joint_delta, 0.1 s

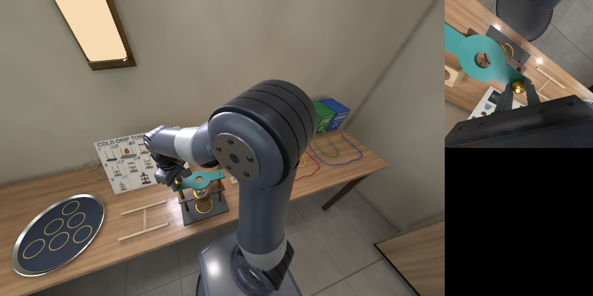R joints -32 18 100 0 62 -21, 373 195 280, 0 0 -100, -79 61 0, 26. Torso joints 536. Base. Camera 17 129 803, 66 -22 -72, -31 -95 0

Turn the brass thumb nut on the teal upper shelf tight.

R501499500500501764488 B500500500
